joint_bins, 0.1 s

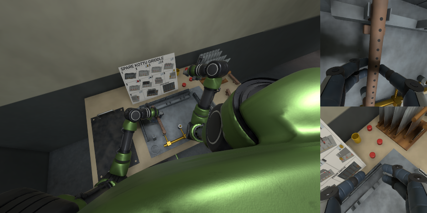R joints 35 10 140 43 -107 111, 480 -414 256, 46 -31 -83, -62 -78 -6, 30, tips 0 -24 145, 12 23 146, -12 23 146. L joints -36 -3 116 47 -75 129, 366 -127 64, 0 -34 -94, 0 -94 34, 14, tips 0 16 144, 12 -16 146, -12 -16 146. Torso joints 583. Base. Camera 92 -27 770, 44 -19 -88, -39 -92 0

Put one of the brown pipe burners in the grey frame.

128 128 128 128 128 128 63 128 128 128 128 128 128 128 128 128 128 128 128 128 128 128 3 128 133 130 128 123 130 128 123 130 128 128 128 128
